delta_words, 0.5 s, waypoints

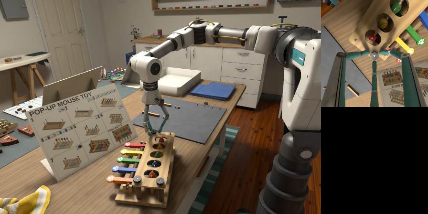R -52 503 798, 0 100 1, -100 0 -2, 36, tips 0 -24 199, 21 12 199, -21 12 200. Base. Camera 612, -2 44 90, 100 4 0

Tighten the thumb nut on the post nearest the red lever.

R right 0 ccw 27 close 17t500509500i493496500m507496500 B500500500
